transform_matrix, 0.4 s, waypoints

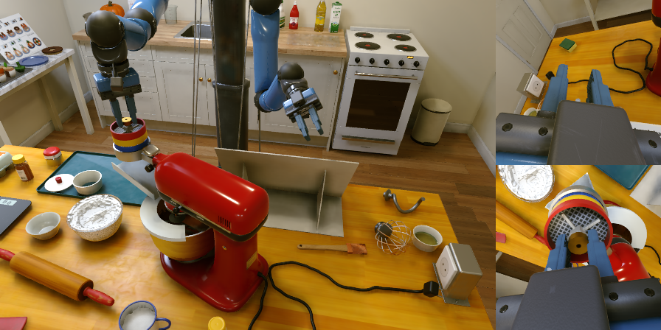R 703 39 402, 0 0 -100, -77 64 0, 25. L 533 494 360, 80 49 -34, 26 -80 -54, 27. Base. Camera 1335 586 837, -76 -26 -60, -33 94 1
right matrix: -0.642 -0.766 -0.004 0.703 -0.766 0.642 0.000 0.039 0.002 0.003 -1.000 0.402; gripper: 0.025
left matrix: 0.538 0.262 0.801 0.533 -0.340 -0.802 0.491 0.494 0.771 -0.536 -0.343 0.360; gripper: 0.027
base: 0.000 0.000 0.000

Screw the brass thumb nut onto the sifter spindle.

right matrix: -0.677 -0.736 -0.004 0.703 -0.736 0.677 0.000 0.039 0.002 0.003 -1.000 0.401; gripper: 0.000
left matrix: 0.539 0.262 0.801 0.533 -0.339 -0.803 0.491 0.493 0.771 -0.536 -0.344 0.360
